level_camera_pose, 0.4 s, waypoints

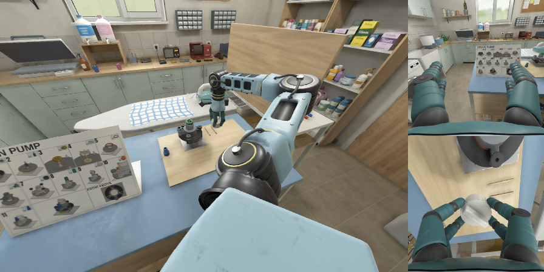R 65 428 588, 0 100 0, -19 0 98, 35, tips 19 -26 130, 19 26 131, -19 26 131, -19 -26 131. L -440 221 -281, -44 7 89, 90 6 44, 112, tips 19 66 131, 19 -66 131, -19 -66 131, -19 66 131. Base. Head -65 42. Camera 1423, 0 67 74, 100 0 0
R516607397500600500481500598035t500500500i500500500m500500500r500500500 L390555180456507589590506544112t500500500i500500500m500500500r500500500 B500500500 E500500

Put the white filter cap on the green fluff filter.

R481593398500600500439500579020t499509498i500485496m500485496r500516496
